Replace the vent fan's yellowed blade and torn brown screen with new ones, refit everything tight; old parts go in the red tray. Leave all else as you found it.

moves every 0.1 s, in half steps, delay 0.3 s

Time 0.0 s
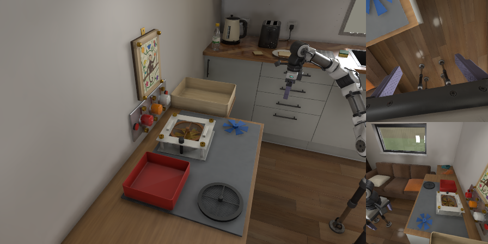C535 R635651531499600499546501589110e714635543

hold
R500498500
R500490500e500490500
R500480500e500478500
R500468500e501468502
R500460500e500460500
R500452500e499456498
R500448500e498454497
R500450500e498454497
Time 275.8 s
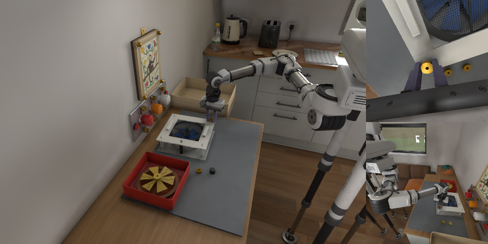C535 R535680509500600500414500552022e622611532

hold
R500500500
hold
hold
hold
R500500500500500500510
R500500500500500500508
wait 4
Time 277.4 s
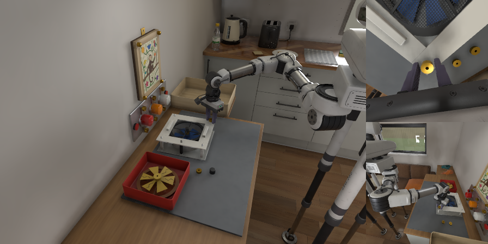C535 R535680509500600500434500576030e622609532

R502500499500382500500
R500500500500382500500
R500500500499382498500
R500500500500382497500
R500500500500382500500
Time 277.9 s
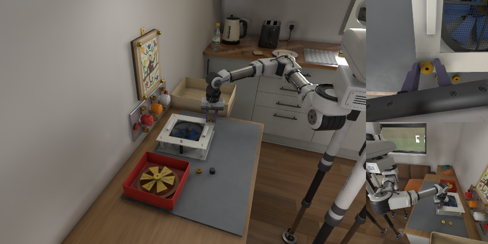C535 R535681509500600500400500496030e623613533

R500500500500382500500e502520503
R501500502500382500500
R500500500500382500500
R500500500500382500500
R500500500502382499500
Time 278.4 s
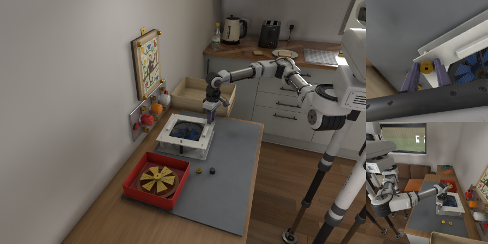C535 R536681509500600500455500411030e623617533

R500500500502382499500
R500500500499382498500
R500500500499382498500
R500500500500382500500
R500500500500382500500
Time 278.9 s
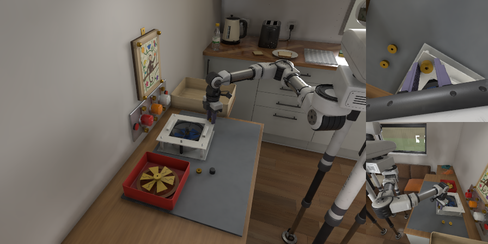C535 R535681509500600501555500417030e623620534

R500500500502382499500
R500500500500382497500
R502500499499382498500
R501500502499382498500
R501498502500382500500
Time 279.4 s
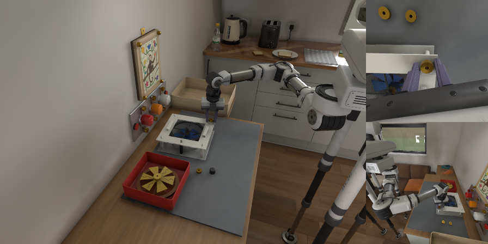C535 R535681509500600500600500507030e623622534

R500498500500382500500
R500500500500384500500
R500500500500420500500
R500500500500464500500
hold
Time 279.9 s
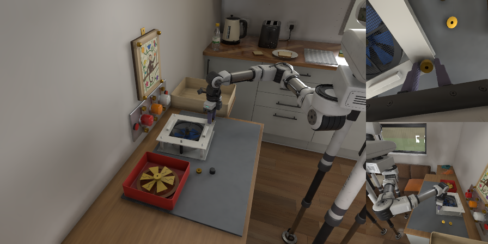C535 R536681509500600500543500590030e623623534

hold
R500500500502502499470
hold
hold
hold
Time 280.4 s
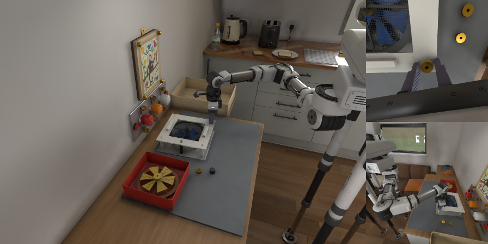C535 R536681509500600500507500600030e623624534

hold
hold
R500500500500502500500e497510500
R500500500500538500500
R500500500498584501500
R500500500498610501500
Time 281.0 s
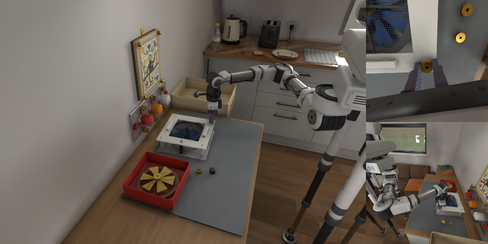C535 R536681509500600500508500600022e623624534

R500500500500616500500
R500500500501618502500
R500500500500618503500
R500500500500618503500e500498500
R500500500501618502500
